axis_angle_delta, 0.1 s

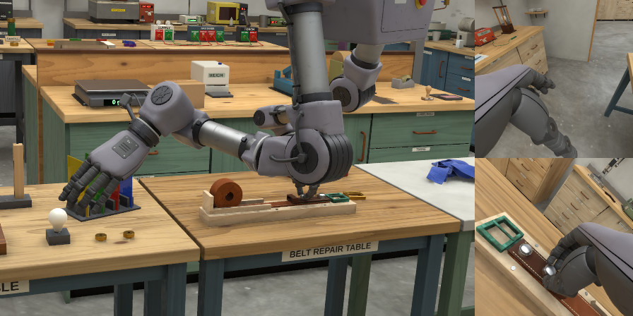R 332 -405 60, 0 0 -100, -95 32 0, 19, tips 15 29 124, 22 63 125, 5 63 125, -12 43 56, -28 40 51. L 328 412 248, 48 9 -87, 17 -98 0, 96, tips 15 12 123, 26 -105 124, 5 -106 125, -16 -106 122, -40 -102 103. Base. Camera -661 1327 682, 56 -79 -26, -80 -59 6

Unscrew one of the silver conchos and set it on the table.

right position: 0.0 0.0 0.6; rotation: 0.00 0.00 -1.00 10.6; gripper: 2.0; thumb: 0.0 -0.1 0.0; index: 0.0 0.1 0.0; middle: 0.0 0.1 0.0; ring: 0.0 0.0 0.0; little: 0.0 0.0 0.0
left position: 0.0 0.0 0.0
base: 0.0 0.0 0.0
